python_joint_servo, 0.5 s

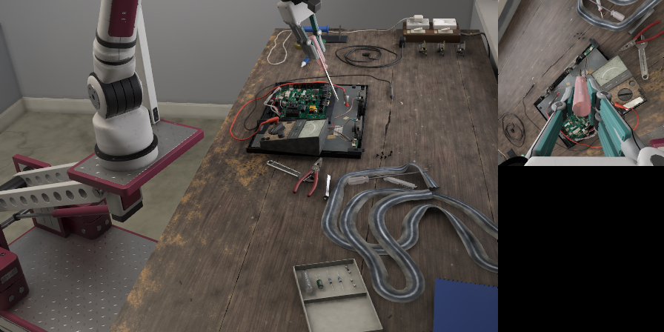R joints 23 20 75 104 -31 54 -91, 744 304 272, 29 19 -94, -40 -87 -30, 19. Torso joints 297. Camera 1352 -967 795, -47 71 -52, 86 51 -7
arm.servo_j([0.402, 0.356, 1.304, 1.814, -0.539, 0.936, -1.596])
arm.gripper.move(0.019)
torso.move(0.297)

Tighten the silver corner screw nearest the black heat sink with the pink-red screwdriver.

arm.servo_j([0.304, 0.460, 1.426, 1.770, -0.624, 1.165, -2.057])
arm.gripper.move(0.010)
